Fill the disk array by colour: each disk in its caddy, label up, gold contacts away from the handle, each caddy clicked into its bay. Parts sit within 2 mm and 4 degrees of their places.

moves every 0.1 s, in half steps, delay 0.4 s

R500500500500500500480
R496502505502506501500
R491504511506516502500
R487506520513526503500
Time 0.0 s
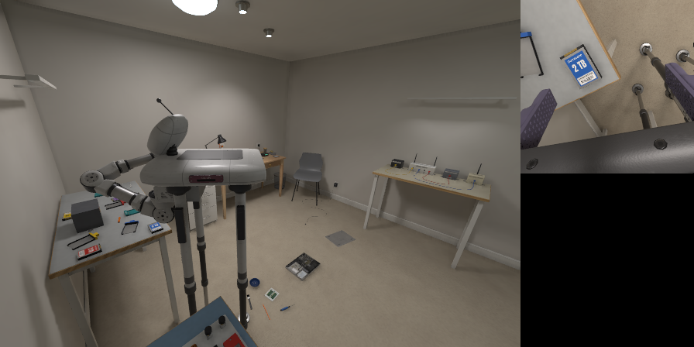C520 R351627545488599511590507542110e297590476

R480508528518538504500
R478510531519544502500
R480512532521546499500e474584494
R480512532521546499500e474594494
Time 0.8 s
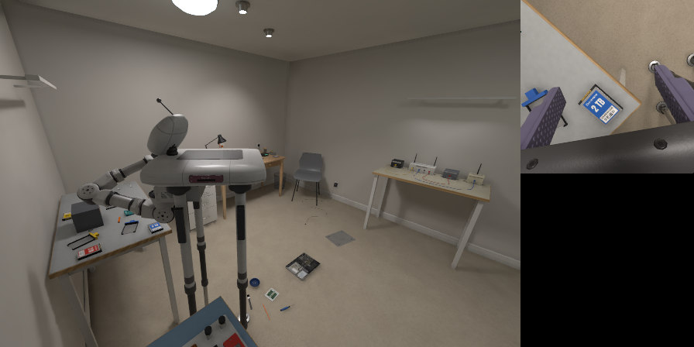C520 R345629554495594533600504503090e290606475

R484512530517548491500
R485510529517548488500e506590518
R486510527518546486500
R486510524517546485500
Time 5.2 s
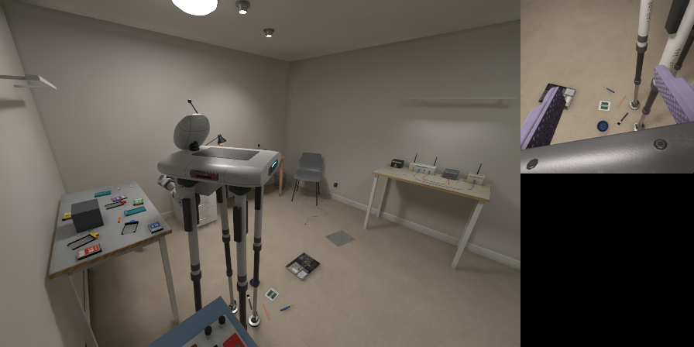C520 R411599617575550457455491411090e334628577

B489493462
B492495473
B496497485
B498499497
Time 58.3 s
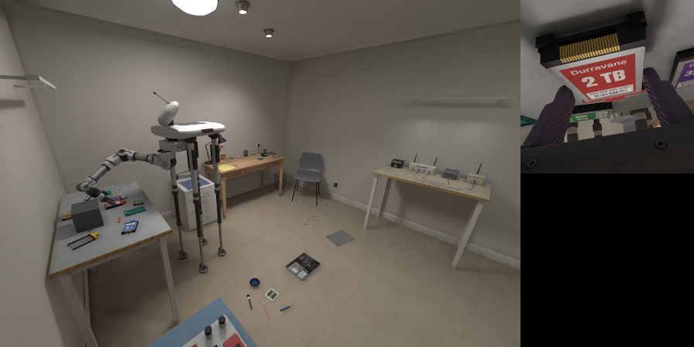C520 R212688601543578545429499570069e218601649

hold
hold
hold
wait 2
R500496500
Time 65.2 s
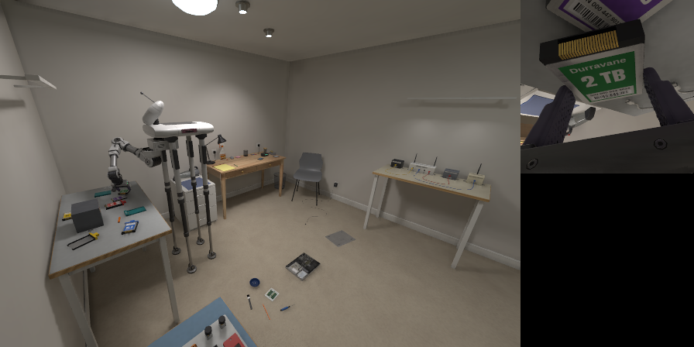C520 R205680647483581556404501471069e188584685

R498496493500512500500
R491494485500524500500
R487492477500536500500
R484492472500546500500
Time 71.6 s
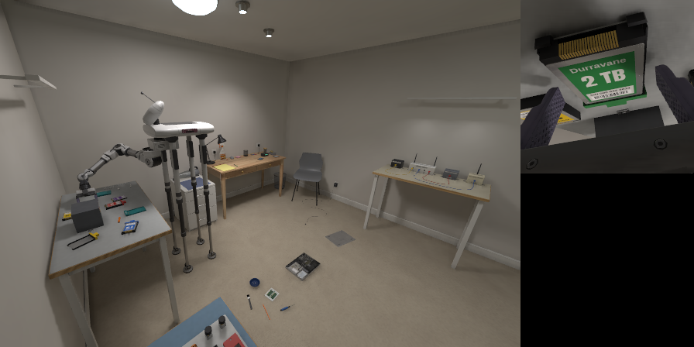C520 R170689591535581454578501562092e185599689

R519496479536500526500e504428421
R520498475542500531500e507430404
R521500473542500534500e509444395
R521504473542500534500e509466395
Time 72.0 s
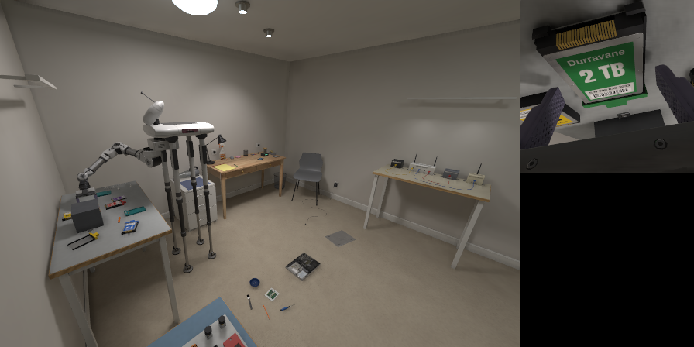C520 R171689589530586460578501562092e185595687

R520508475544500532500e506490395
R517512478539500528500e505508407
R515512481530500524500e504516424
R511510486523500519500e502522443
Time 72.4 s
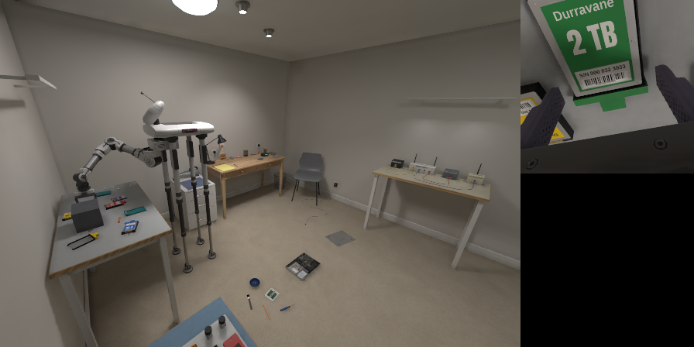C520 R176688584509599488578501563092e186581667

R509508489516500512500e501520460
R505504494509500507500e500514477
hold
R500500500
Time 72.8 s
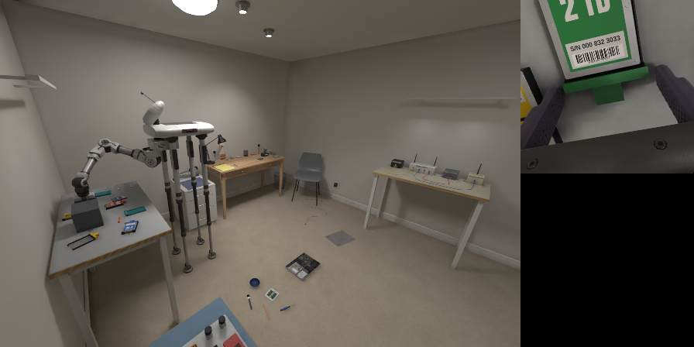C520 R179690579488598514578500563092e187581648

hold
hold
R500500500500500500460
R500500500500500500460
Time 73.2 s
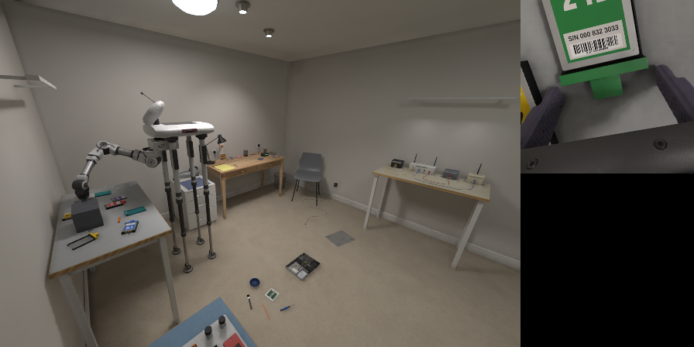C520 R180691578484597520578500563092e187584642

R500500500500500500460
hold
R500500500500500500460
R500500500500500500460
R500500500500500500460
R501500498500500500460
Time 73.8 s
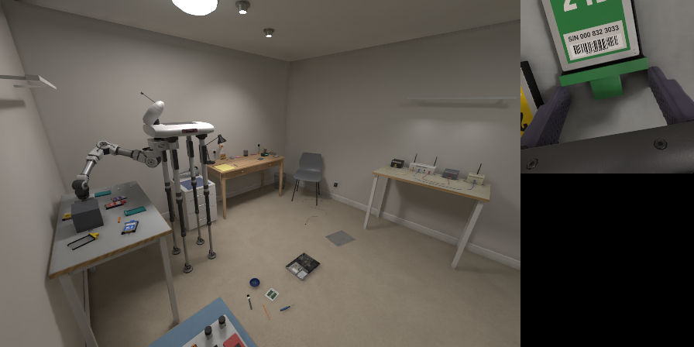C520 R180691578484597520578500563071e187584642

R501500498500500500460
R500500500500500500469
hold
hold
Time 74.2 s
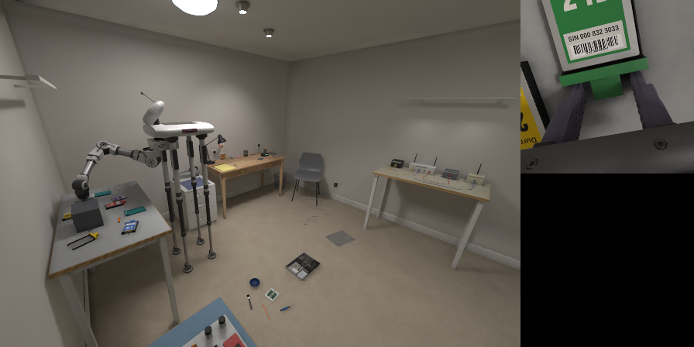C520 R180691578484597520578500563039e187584642

R500486500e496502512
R502462501e490506528
R521444512500494500500e487510546
R560440527500484500500e487510558
R591450539502476501500e488514554
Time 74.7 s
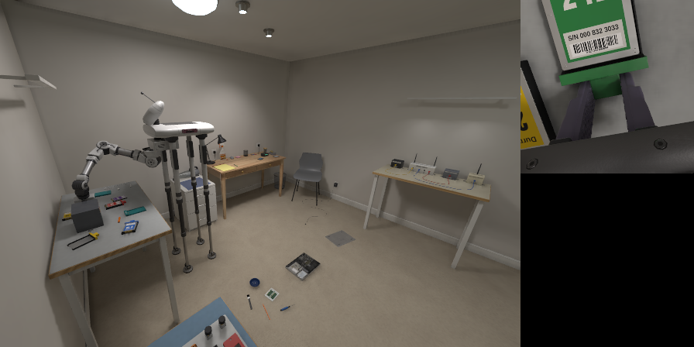C520 R180691578484597520578500563027e187584642

R606466543502472501500e493504541
R614476540501466498500e494512523
R619480533503458500500e496510502
R619484520502452501500e501498476
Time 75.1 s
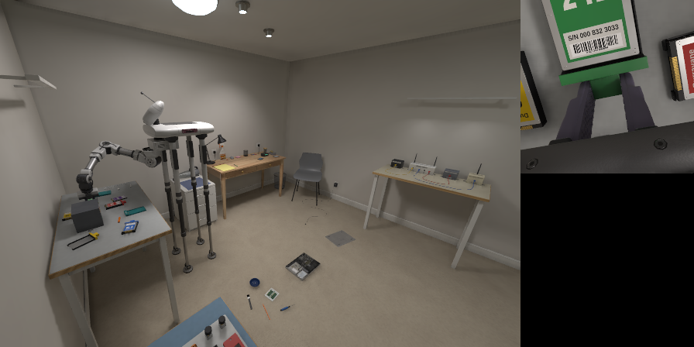C520 R189680581482597518572501569027e185586651

R617486506500448500500
R613488495501446498500
R607490488503446500500
R601492483502446501500
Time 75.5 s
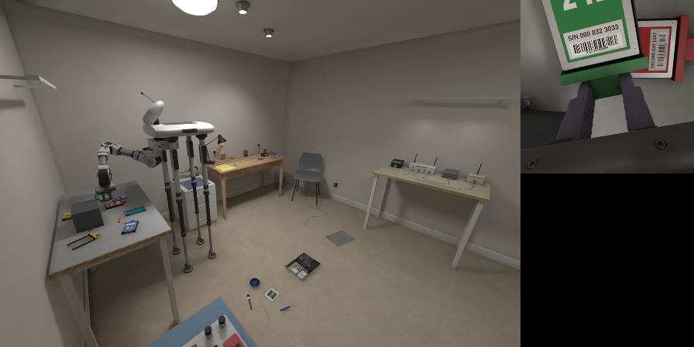C520 R214674589478597512550500587027e183588657

R599494479500444500500
R594496475500444500500
R587498474500446500500
R575500470500446500500
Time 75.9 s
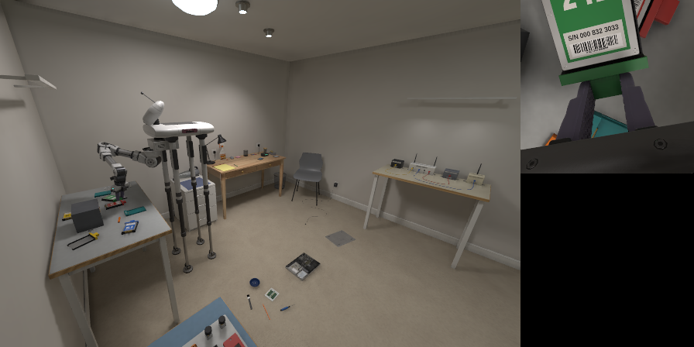C520 R238672588475597503512500599027e186587644

R561504462500446500500
R535510449499450502500
R506518438499454502500
R484516439500466500500
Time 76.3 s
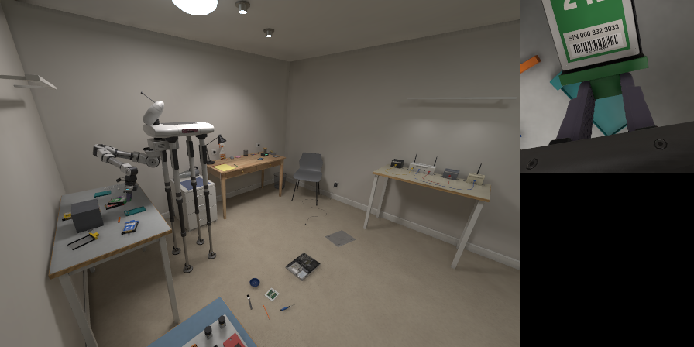C520 R258672582476597493469500595027e192587625

R476510456498482499500
R479502475497494500500
hold
R497498498
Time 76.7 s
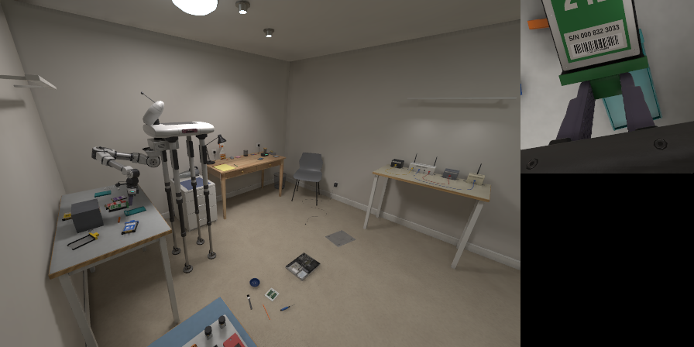C520 R264675571480597485437499578027e197590616

R500500500499500502500
hold
hold
R498498499
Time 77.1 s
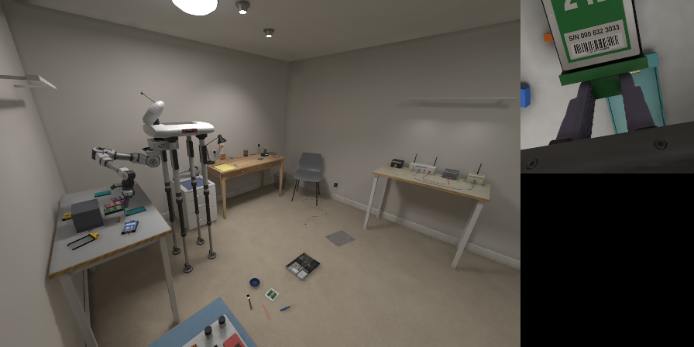C520 R260676566481597483433500574027e195591617

R494500495499500502500
R489500494
R489500494499500502500
R491500493
R492500491499500502500
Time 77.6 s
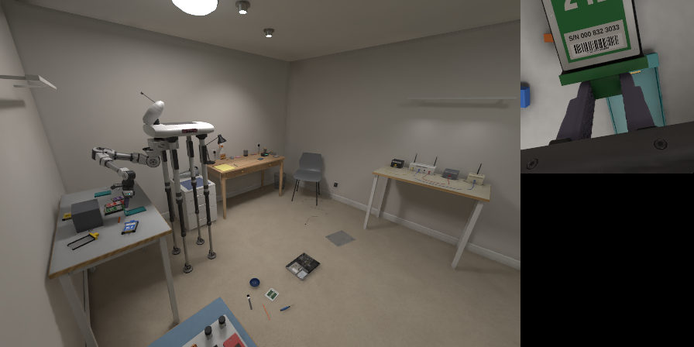C520 R260676566481597483433500574027e195592617

R492498491
R492498494
R492498494
R491498493
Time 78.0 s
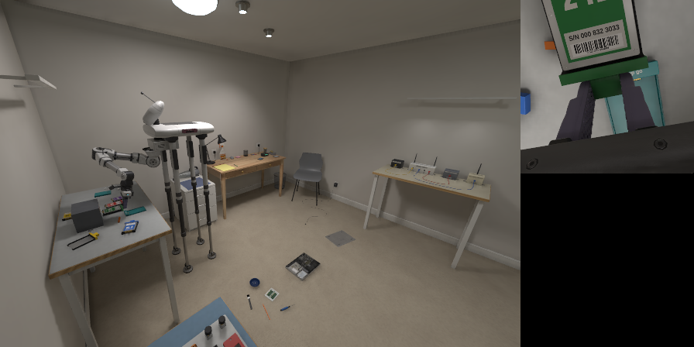C520 R258676565481597483433500574027e195592618

R492498494
R495498496
hold
hold
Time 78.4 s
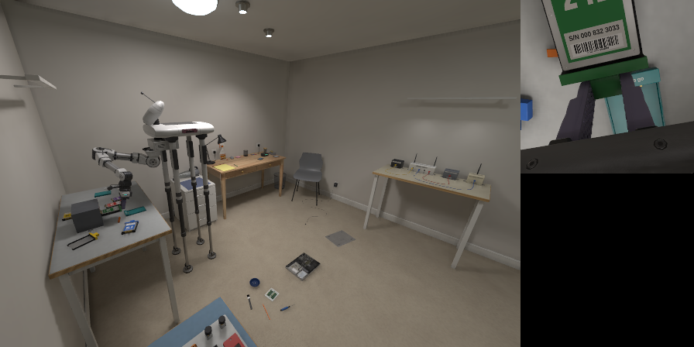C520 R256676563481597483433500574027e194592619

R487498487
R470498474
R457498464
R451498459
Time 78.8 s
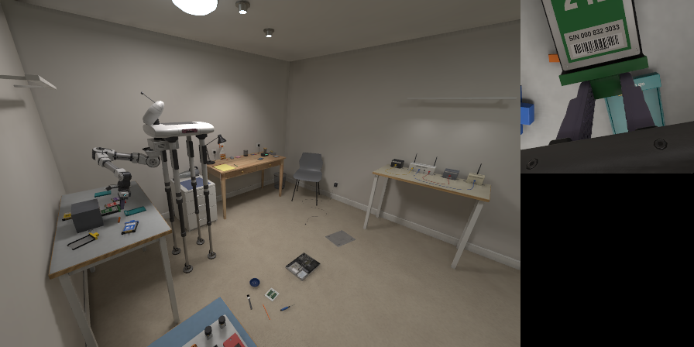C520 R255676562481597483433500574027e194592619

R452498457
R455498460
R462498467
R469498475
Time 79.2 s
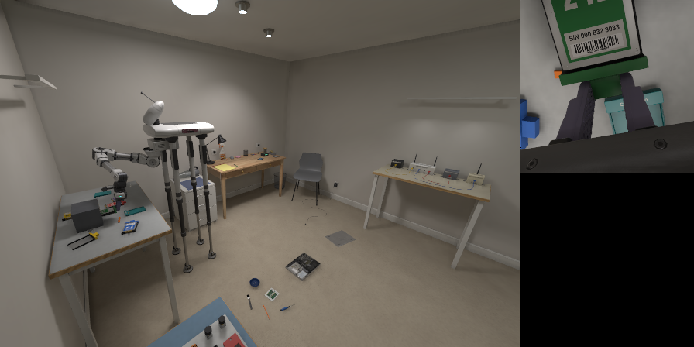C520 R250676557481597483433500574027e193592621

R475498480
R481498482
R483498486
R479498481
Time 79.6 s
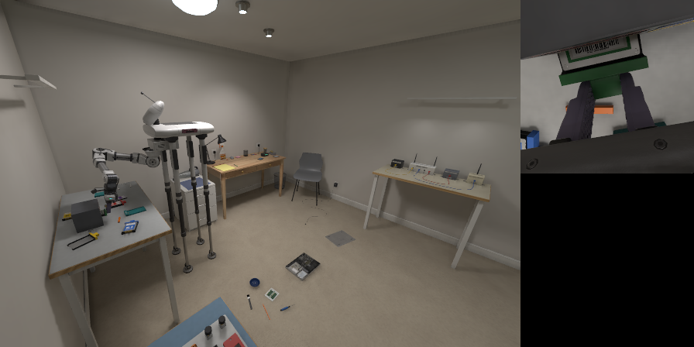C520 R240676548480597483433499574027e192594622

R479496481
R482496484
R492496494
R503496502
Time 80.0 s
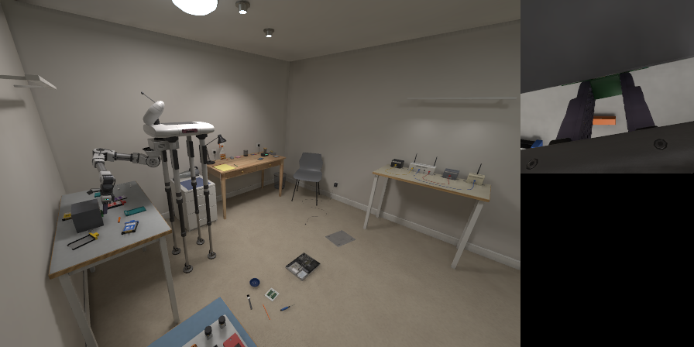C520 R237676546481597484433499574027e192595622

R505496504
hold
hold
R500498503500500500540
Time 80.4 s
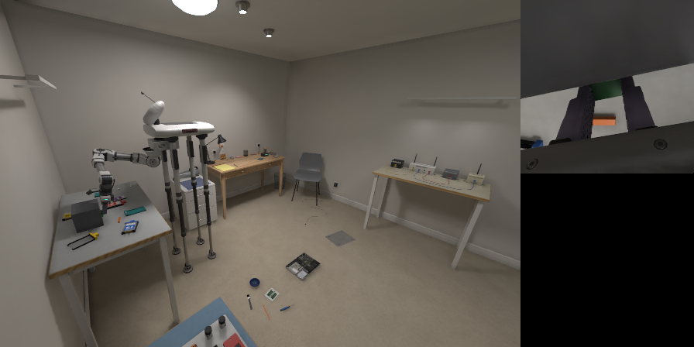C520 R237676546482597484433499574027e192595622

R500498503500500500540
R502498501499500502540
R502498501500500500540
R502498501500500500540
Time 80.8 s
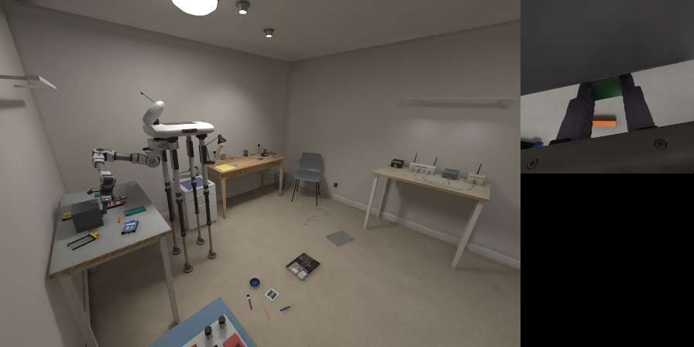C520 R237676546480597483433500574027e192594622

R502500504500500500540
R516496518499500502540
R529492538499496502534
R507490565496482505500
R473490583494464508500
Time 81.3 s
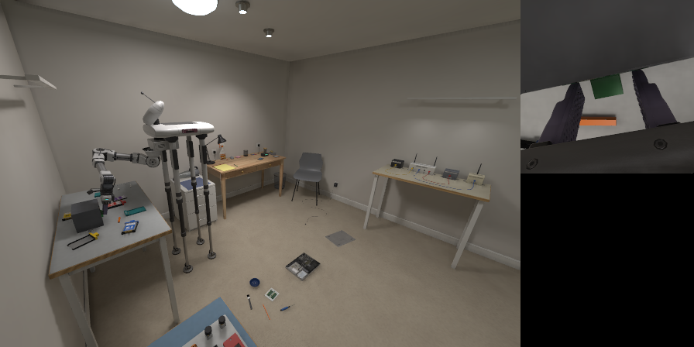C520 R237676546480597483433500574057e192594622

R440492588491454508500
R421494583489450507500
R413498571488448506500
R410500559488448506500e500494671
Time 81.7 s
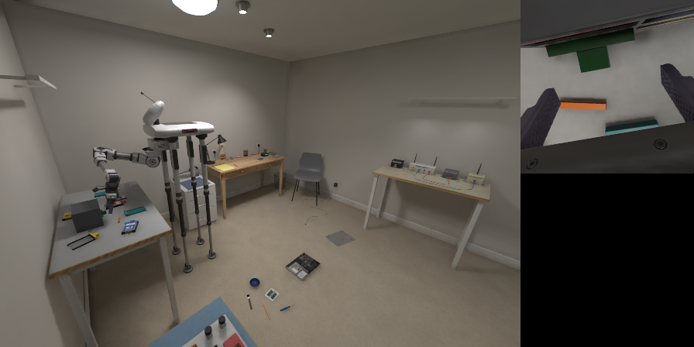C520 R240675554480596480428499570102e190592627

R406502541488450506500e513496648
R405506524488450503500e518502622
R403508510486450502500
R403508497486452502500
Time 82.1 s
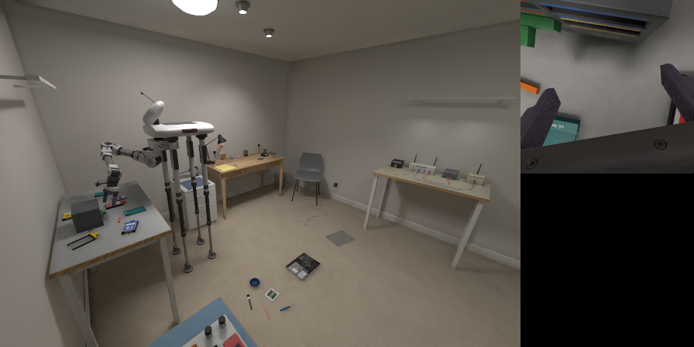C520 R225673572485593466408499539102e183589661

R406510487487454500500
R405512481488454498500
R402512473488452498500
R396514466487450497500
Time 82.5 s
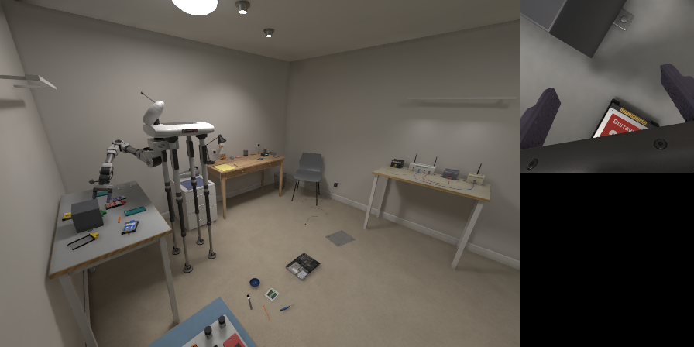C520 R205674578498588453400499502102e187590688

R401514464487452497500
R409514464490456497500
R430512470492466497500
R453508478494478498500
